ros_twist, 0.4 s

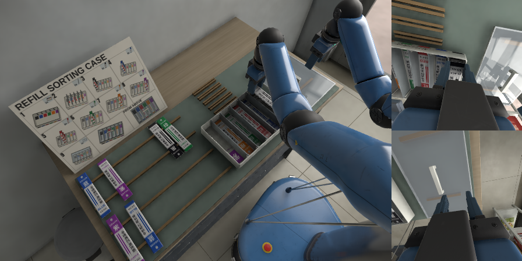R 376 -402 108, 10 -1 -99, -15 -99 0, 44. L 490 -183 80, 4 0 -100, -15 -99 0, 33. Base. Camera 246 395 830, 35 -34 -87, -76 -65 -5

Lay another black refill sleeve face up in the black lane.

right_twist: {linear: {x: 0.000, y: 0.000, z: 0.000}, angular: {x: 0.00, y: 0.00, z: 0.00}}
right_gripper: {position: 0.044}
left_twist: {linear: {x: -0.003, y: 0.001, z: -0.001}, angular: {x: 0.00, y: -0.06, z: 0.00}}
left_gripper: {position: 0.023}
cmd_vel: {linear: {x: 0.000, y: 0.000}, angular: {z: 0.000}}
